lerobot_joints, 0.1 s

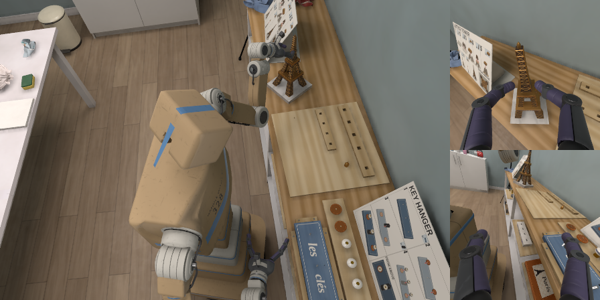R joints 2 44 -23 116 -53 10 107, 269 -94 124, 11 94 -33, 98 -5 19, 126, tips 0 -74 146, 0 74 147. L joints 32 19 68 117 2 -93 58, 288 743 294, 52 65 -55, 76 -65 -6, 34, tips 0 25 146, 0 -25 146. Torso joints 543. Base. Camera 277 -434 1381, -16 49 -86, 98 15 -9
{"right_j1.pos": 1.8, "right_j2.pos": 43.9, "right_j3.pos": -23.3, "right_j4.pos": 116.3, "right_j5.pos": -53.2, "right_j6.pos": 9.6, "right_j7.pos": 107.3, "right_grip.pos": 100, "right_thumb_x.pos": 0.0, "right_thumb_y.pos": -74.4, "right_thumb_z.pos": 146.1, "right_index_x.pos": 0.0, "right_index_y.pos": 73.7, "right_index_z.pos": 146.7, "left_j1.pos": 32.0, "left_j2.pos": 18.8, "left_j3.pos": 67.7, "left_j4.pos": 117.1, "left_j5.pos": 1.5, "left_j6.pos": -92.9, "left_j7.pos": 57.7, "left_grip.pos": 27, "left_thumb_x.pos": 0.0, "left_thumb_y.pos": 25.2, "left_thumb_z.pos": 145.6, "left_index_x.pos": 0.0, "left_index_y.pos": -25.2, "left_index_z.pos": 146.3, "t1.pos": 542.7, "forward.pos": 0.0, "left.pos": 0.0, "turn_left.pos": 0.0}

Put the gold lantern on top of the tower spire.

{"right_j1.pos": 1.8, "right_j2.pos": 43.8, "right_j3.pos": -23.3, "right_j4.pos": 116.3, "right_j5.pos": -53.2, "right_j6.pos": 9.6, "right_j7.pos": 107.3, "right_grip.pos": 100, "right_thumb_x.pos": 0.0, "right_thumb_y.pos": -74.4, "right_thumb_z.pos": 146.1, "right_index_x.pos": 0.0, "right_index_y.pos": 73.6, "right_index_z.pos": 146.8, "left_j1.pos": 32.6, "left_j2.pos": 21.3, "left_j3.pos": 66.6, "left_j4.pos": 122.5, "left_j5.pos": 0.7, "left_j6.pos": -100.8, "left_j7.pos": 59.5, "left_grip.pos": 27, "left_thumb_x.pos": 0.0, "left_thumb_y.pos": 25.3, "left_thumb_z.pos": 145.6, "left_index_x.pos": 0.0, "left_index_y.pos": -24.8, "left_index_z.pos": 146.3, "t1.pos": 542.6, "forward.pos": 0.1, "left.pos": 0.0, "turn_left.pos": 0.0}
